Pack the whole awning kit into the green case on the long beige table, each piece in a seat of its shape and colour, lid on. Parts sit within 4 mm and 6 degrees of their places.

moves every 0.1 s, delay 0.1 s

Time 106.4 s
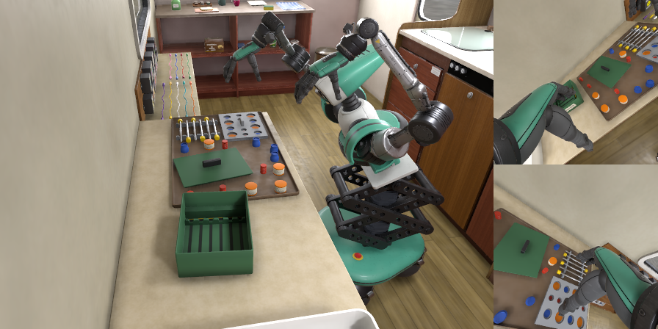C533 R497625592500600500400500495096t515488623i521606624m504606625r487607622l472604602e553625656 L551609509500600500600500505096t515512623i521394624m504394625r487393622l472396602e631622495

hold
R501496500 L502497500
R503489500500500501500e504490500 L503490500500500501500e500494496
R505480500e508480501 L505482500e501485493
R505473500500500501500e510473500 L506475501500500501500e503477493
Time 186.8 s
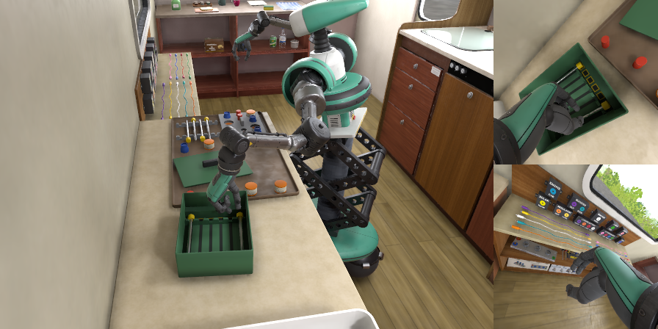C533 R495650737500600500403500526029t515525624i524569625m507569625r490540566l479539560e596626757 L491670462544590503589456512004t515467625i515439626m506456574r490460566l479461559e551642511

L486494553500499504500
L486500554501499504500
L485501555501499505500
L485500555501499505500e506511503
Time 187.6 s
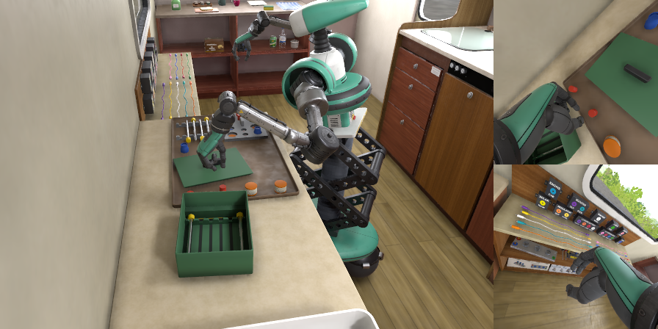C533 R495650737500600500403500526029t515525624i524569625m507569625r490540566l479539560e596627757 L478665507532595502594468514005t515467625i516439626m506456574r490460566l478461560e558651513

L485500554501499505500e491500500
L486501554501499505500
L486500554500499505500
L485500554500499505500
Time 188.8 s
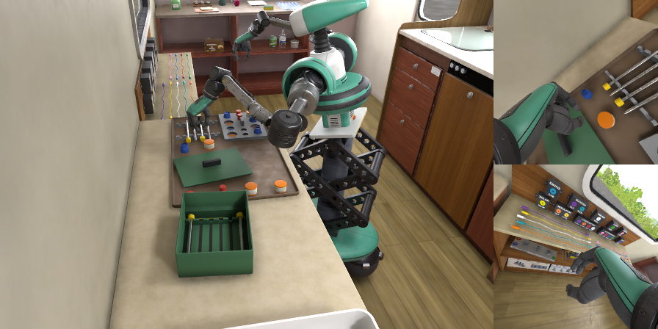C533 R495650737500600500403500526029t515525624i524569625m507569625r490540566l479539560e596626757 L456668577510599500598490517005t515467625i516439626m506456574r490460566l478461560e527636516

L485509552500500505500
L485512551500500505500e459474531
L486514551500499504500e460479536
L486518550501499503500e463480541
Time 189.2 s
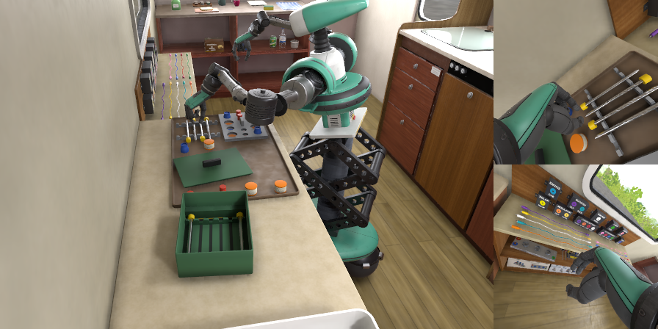C533 R495650737500600500403500526029t515525624i524569625m507569625r490540566l479539560e596627757 L449672600503600500598497517005t515467625i516439626m506456574r490460566l478461560e509622527

L486520546501500503500e469481542
L490519534e477487536
L494516522e486492525
L496508511
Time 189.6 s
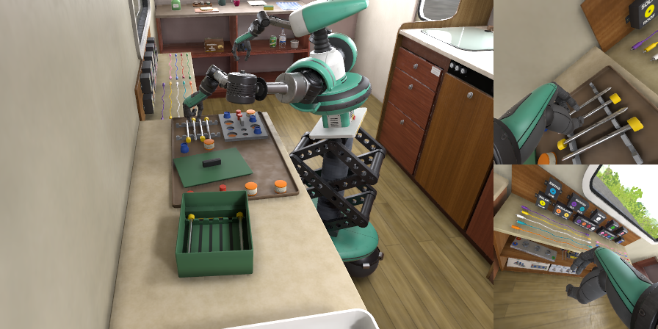C533 R495650737500600500403500526029t515525624i524569625m507569625r490540566l479539560e596627757 L444681619500600500598500518005t515467625i516439626m506456574r490460566l479461560e495615545

hold
hold
hold
L501506500
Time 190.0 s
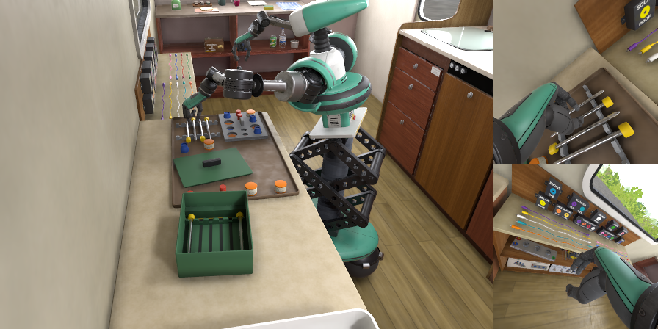C533 R495650737500600500403500526029t515525624i524569625m507569625r490540566l479539560e596626757 L442683622500600500598500517005t515467625i516439626m506456574r490460566l479461560e493613548

L501513501
L501515501e498497507
L500512500t500496500i500504500e498495507
L500507500t500494500i500506500
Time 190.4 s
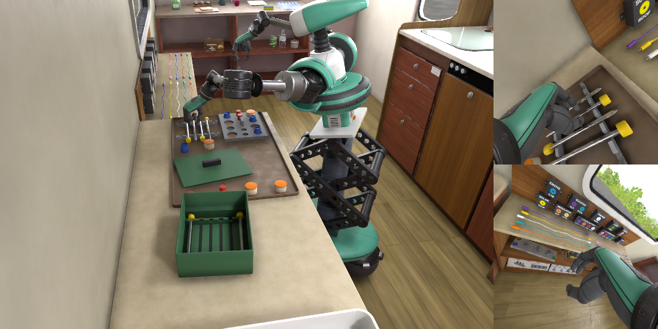C533 R495650737500600500403500526029t515525624i524569625m507569625r490540566l479539560e596626757 L443687623500600500598500517005t515467625i516439626m506456574r490460566l479461560e493613549

L500505499i500506500
Lt500499500i501507500
Lt501496498i501506498
Lt501491497i501509496m500500497r500500497l500500498
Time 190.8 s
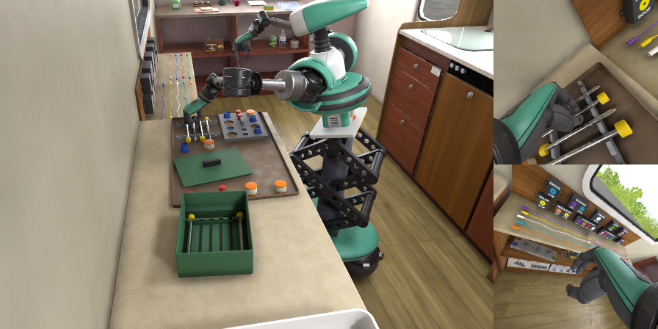C533 R495650737500600500403500526029t515525624i524569625m507569625r490540566l479539560e596626757 L443689623500600500599500517000t515464625i516443627m506456574r490460566l479461560e492613550

L501500500t501489496i501508496l501500497
Lt501490497m500500497r500500497
Lm500500497r500500497l501499497
L500497500i502509497m500500497r500500497
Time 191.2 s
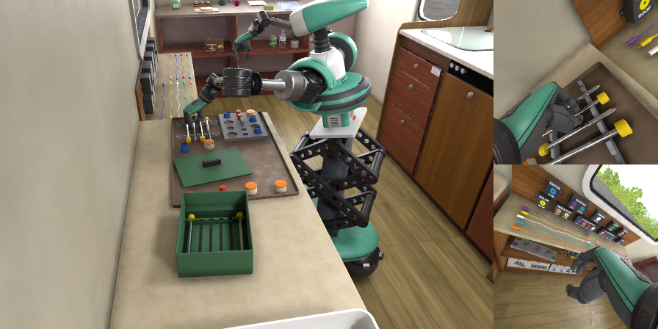C533 R495650737500600500403500526029t515525624i524569625m507569625r490540566l479539560e596626757 L443690623500600500598500517000t515463624i516444625m506456571r490460563l479461557e492613550

L500488500
L501478498m500500497r500499497l500500498
L505473485
L509473471m500500497r500499497l500500498
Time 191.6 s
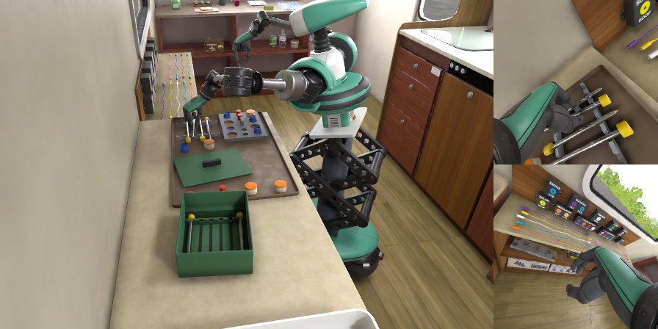C533 R494650737500600500403500526029t515525624i524569625m507569625r490540566l479539560e596626757 L443685622500600500598500517000t515463624i517444626m506456568r490460560l479460554e493612549

L511477458500501499500
L513480452m500500497r500499498l500499498
L515482450500501498500
L515482450
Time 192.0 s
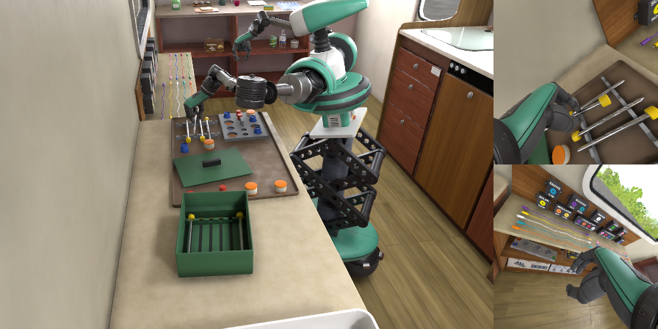C533 R495650737500600500403500526029t515525624i524569625m507569625r490540566l479539560e596626757 L447675606500600501599500517000t515463624i517444626m506456565r490459557l478459552e506616531

L514482449500501499500m500499499r499498499
L514482449500502499500
L514484448e541545485
L514487448499501499500e539539491
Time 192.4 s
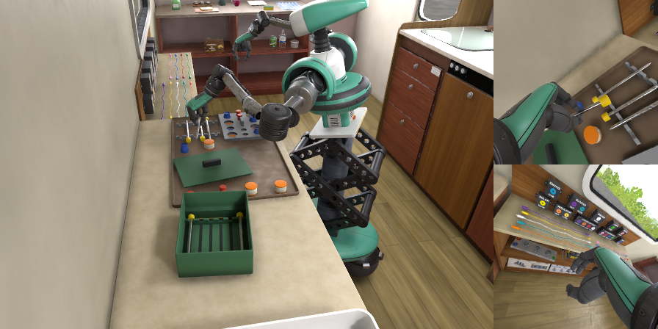C533 R495650737500600500403500526029t515525624i524569625m507569625r490540566l479539560e596626757 L454667584502600502599498515000t515463624i517444626m506455563r490457556l478459551e524636517

L514491447499501498500e538536495
L515494446e537533499
L515496445499501499500e537529501
L514498445499501499500
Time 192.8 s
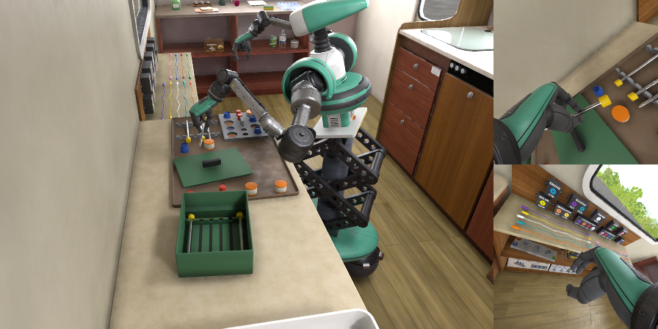C533 R495650737500600500403500526029t515525624i524569625m507569625r490540566l479539560e596626757 L461663561503600501599497514000t515463624i517444626m506455563r489457556l478459551e541652515

L514498445500501499500t503491497l500499500
L514498446500501499500
L514499446
L514499446499501499500e517506503
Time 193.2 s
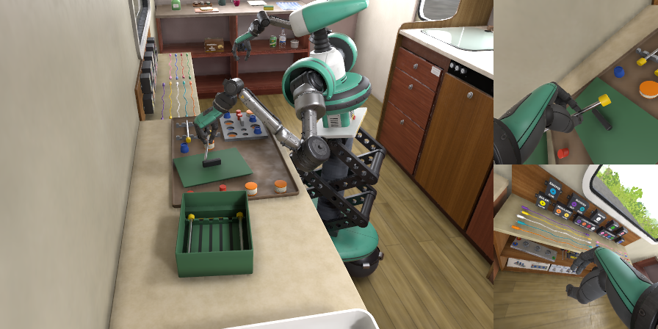C533 R495650737500600500403500526029t515525624i524569625m507569625r490540566l479539560e596626757 L468663537505600501599495512000t516463624i517444626m506455563r489457556l478458551e554662518

L514498446e514502501
L515498446500501499500
L515498446
L514498446500501499500
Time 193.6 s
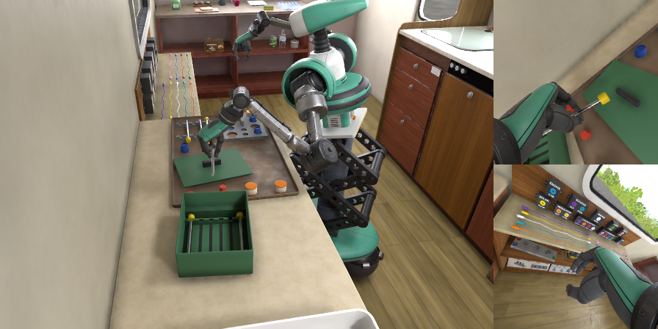C533 R495650737500600500403500526029t515525624i524569625m507569625r490540566l479539560e596627757 L474662514506600501599494511000t516463624i517444626m506455563r489457556l478458551e560664519

L514499446499501499500
L514499447499501499500
L514498447
L514498446499500499500e496483492
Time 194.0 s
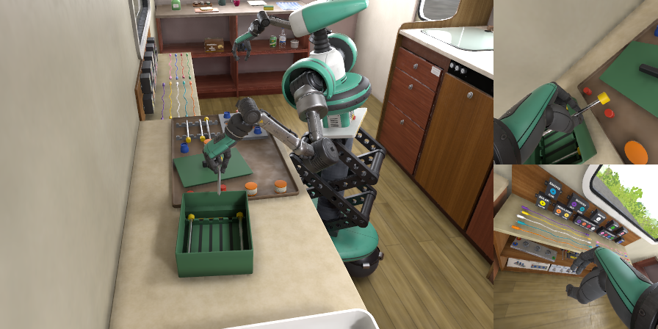C533 R495650737500600500403500526029t515525624i524569625m507569625r490540566l479539560e596627757 L481662490508600502599492510000t516463624i517444626m506455563r489457556l478458551e560662518

L514499446499501499500
L513501448499501499500
L511511456
L508522466
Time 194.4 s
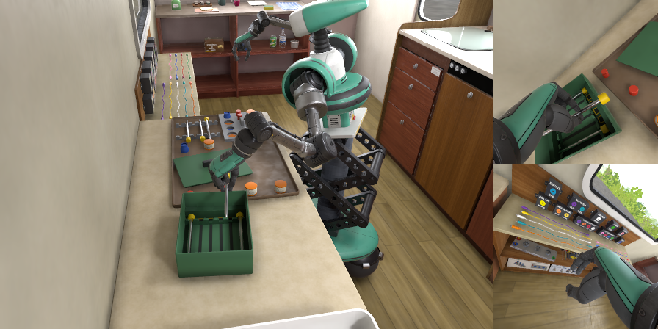C533 R495650737500600500403500526029t515525624i524569625m507569625r490540566l479539560e596627757 L487662470509600502599491508000t516463624i517444626m506455563r489457556l478458551e557655515

L504530479
L500534490
L499531497499500499500
L499524500
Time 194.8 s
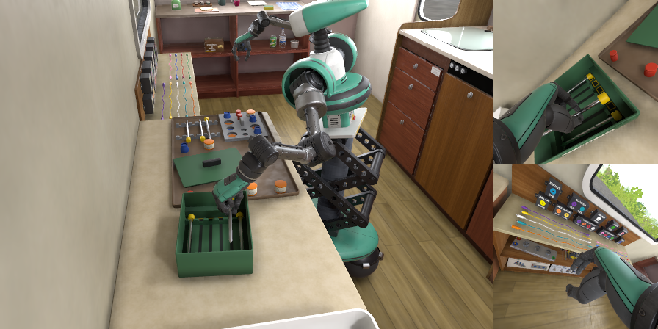C533 R495650737500600500403500526029t515525624i524569625m507569625r490540566l479539560e596627757 L490675457510600502599490508000t516463624i517444626m506455563r489457556l478458551e557656515

L499513500
hold
Lt501492498
hold
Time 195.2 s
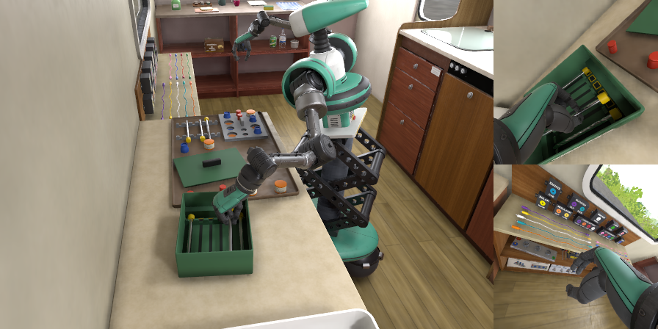C533 R495650737500600500403500526029t515525624i524569625m507569625r490540566l479539560e596627757 L490682457511599501599489508000t516463624i517444626m506455563r489457556l478458551e557658516

L500500501
L501504501499498501500
L502509500498497502500
L501511500
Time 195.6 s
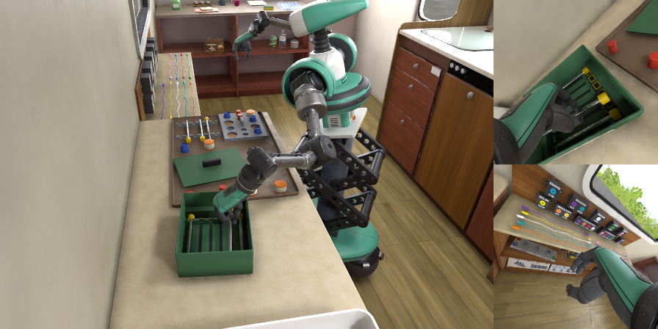C533 R495650737500600500403500526029t515525624i524569625m507569625r490540566l479539560e596627757 L490682457510599501599490509000t516463624i517444626m506455563r489457556l478458551e558659516

L500511500500499500500
L500510500
L501509500
L500507500
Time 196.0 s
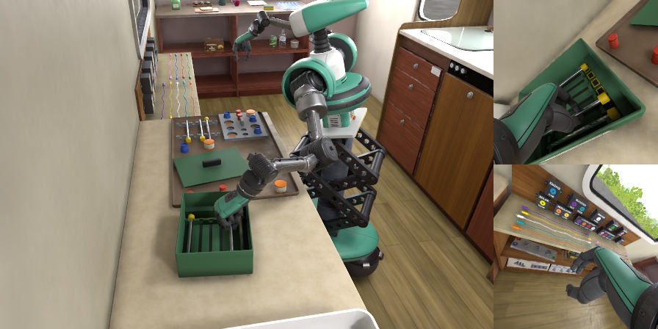C533 R495650737500600500403500526029t515525624i524569625m507569625r490540566l479539560e596627757 L490687457509600500599491511000t516463624i517444626m506455563r489457556l478458551e559662518

L500505500t500493498i500507498
L500503500t500498499i500502499
L500501500t500501500i500499500
Lt501501500
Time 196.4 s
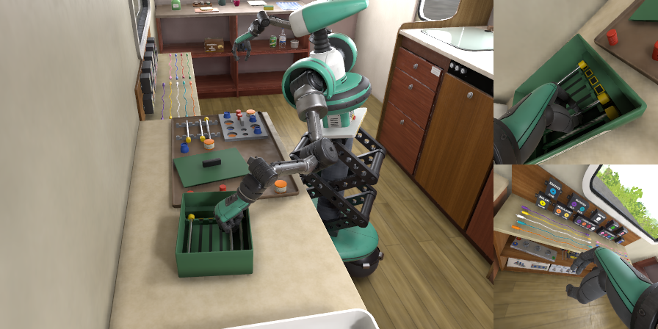C533 R495650737500600500403500526029t515525624i524569625m507569625r490540566l479539560e596627757 L491690457509600500599491511000t515463624i516443626m506455563r489457556l478458551e560663518

L500498500t500502500i500498500
L500496500t500502500i500498500
L500495500t500503500i500497500
Lm500501503r500502502l501501502
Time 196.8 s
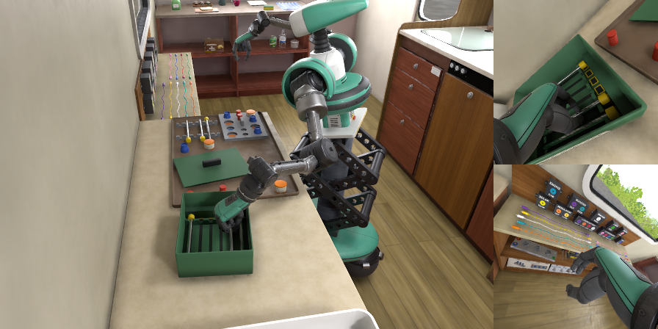C533 R495650737500600500403500526029t515525624i524569625m507569625r490540566l479539560e596627757 L490689457509600500599491511003t515466625i517441626m506455563r489457556l478458551e560663518

Li499499500r500501504l500501502
Lm500501507r500502507l501502505
Li499500500m500500505l500501503
L500498500m500500503r500500503l501502503
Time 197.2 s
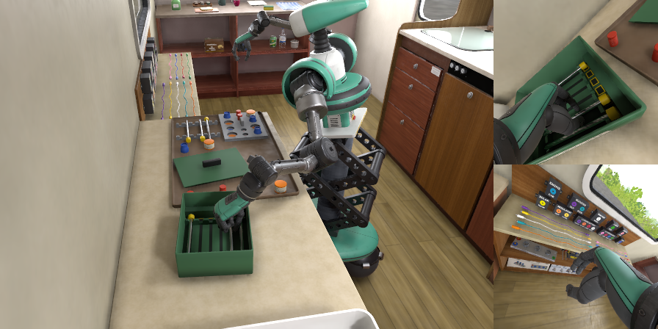C533 R495650737500600500403500526029t515525624i524569625m507569625r490540566l479539560e596627757 L490689457509600500599491511005t515468625i516439626m506456567r490459560l478459554e559663518

L500490500m500500502r500500502l501501503
L499479501m500500502r500500502l501501503
L499467503500501500500m500500502
L499458507500504499500m500500502r500500502l500500502
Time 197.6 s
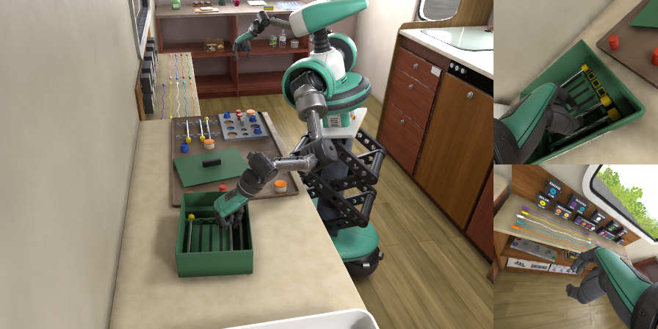C533 R495650737500600500403500526029t515525624i524569625m507569625r490540566l479539560e596627757 L490686457509600500599491511005t515468625i515439626m506456570r490459564l479461558e559661517

L495460519500512497500m500500502r500501501l500500501e495481493
L490468533500520496500m500500502
L487481541500525494500
L485493545499528494500
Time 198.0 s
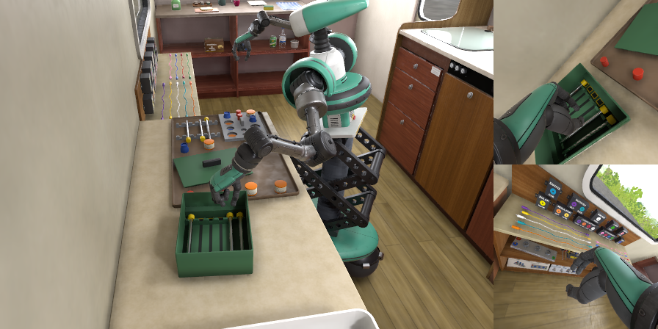C533 R495650737500600500403500526029t515525624i524569625m507569625r490540566l479539560e596626757 L488670463511599498599489499005t515468625i515439626m506456573r490460566l478461560e556654514

L484499547498529494500e495494498
L485501547498529495500e498491497
L486501547499529495500e495490497
L486501547499529495500e494485496
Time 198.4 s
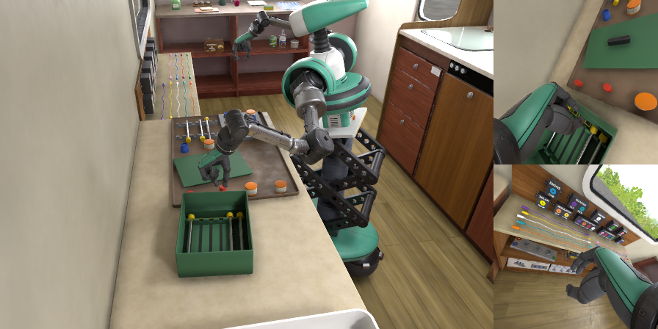C533 R494650737500600500403500526029t515525624i524569625m507569625r490540566l479539560e596627757 L481666484518598488587478455005t515468625i515439626m506456574r490460566l478461560e554651513

L485501547498528497500e493487497
L485501548499528498500
L486501547500529499500
L486500546500529500500
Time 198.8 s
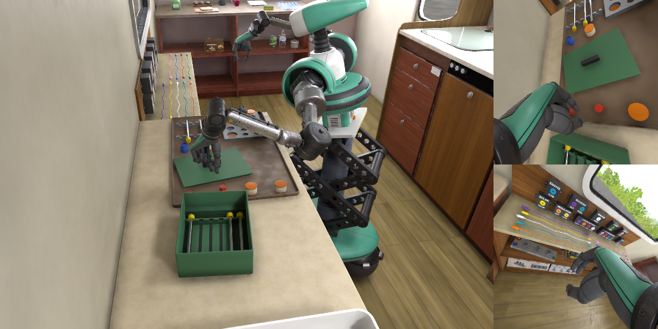C533 R495650737500600500403500526029t515525624i524569625m507569625r490540566l479539560e596626757 L474666504516596477559472424005t515468625i515439626m506456574r490460566l478461560e550646512

L487500546501529500500
L487500546501528500500
L486500546501528500500
L486500545501528500500
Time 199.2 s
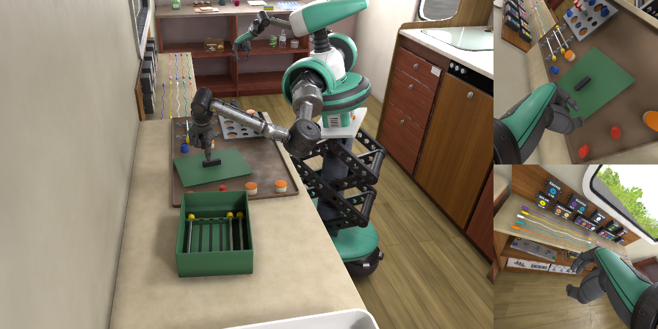C533 R495650737500600500403500526029t515525624i524569625m507569625r490540566l479539560e596626757 L468666524506596472521472406005t515468625i515439626m506456574r490460566l478461560e542643513

L486500545501528500500
L487500545500528500500
L487501544501528500500
L486502544502528500500
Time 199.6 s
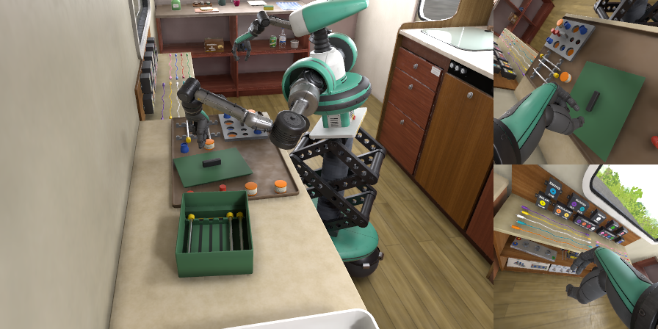C533 R495650737500600500403500526029t515525624i524569625m507569625r490540566l479539560e596626757 L461666544494596473480472406005t515468625i515439626m506456574r490460566l478461560e530637515

L486503544503528499500
L486503544504528498500
L485504543505528497500
L485506543505528495500
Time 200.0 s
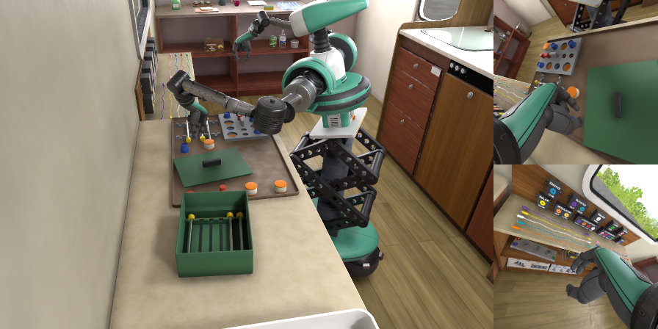C533 R495650737500600500403500526029t515525624i524569625m507569625r490540566l479539560e596626757 L454668564486597481442476422005t515468625i515439626m506456574r490460566l478461560e516627522

L485507544505528494500
L484507544505528494500
Re500500500 L483509545504527494500e464479553
L483512547503525494500e466482561
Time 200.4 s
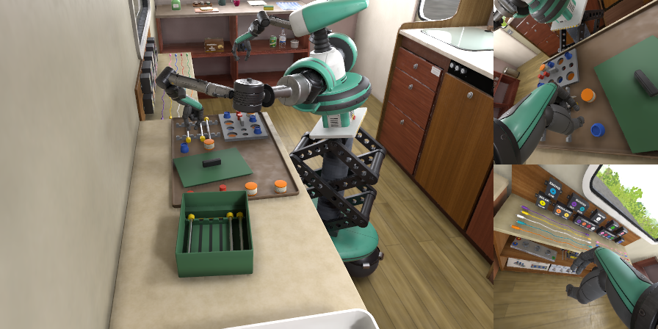C533 R495650737500600500403500526029t515525624i524569625m507569625r490540566l479539560e596626757 L447671583489599494413487453005t515468625i515439626m506456574r490460566l478461560e499617538

L483516547502519496500e472492561
L485521544501513497500
L489519534501507499500
L493514523
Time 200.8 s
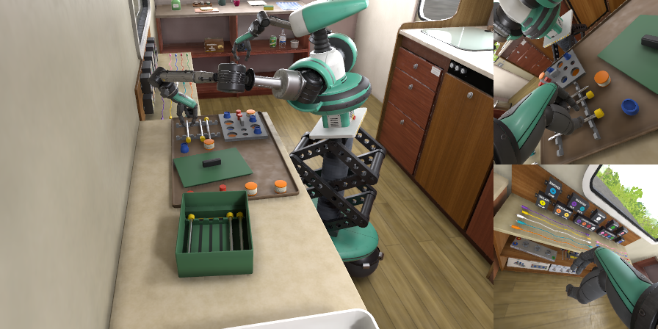C533 R495650737500600500403500526029t515525624i524569625m507569625r490540566l479539560e596627757 L440678603496600499402496480005t515468625i515439626m506456574r490460566l478461560e486614564

L497507510
hold
L500500500500500500500
hold
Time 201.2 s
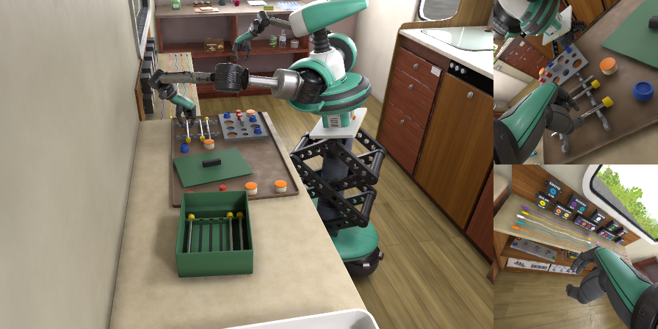C533 R495650737500600500403500526029t515525624i524569625m507569625r490540566l479539560e596627757 L438682609496600499402496482005t515468625i515439626m506456574r490460566l478461560e484617571

hold
L501508498
L501516498500501500500
L500517498
